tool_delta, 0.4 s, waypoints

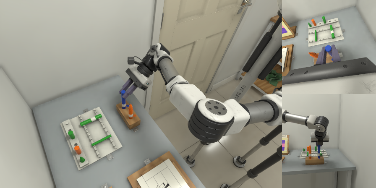R -46 599 508, -63 66 -40, -54 0 84, 18. Base. Camera 739, 3 76 65, 100 -5 0

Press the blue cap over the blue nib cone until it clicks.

R489500512500499500482 B500500500
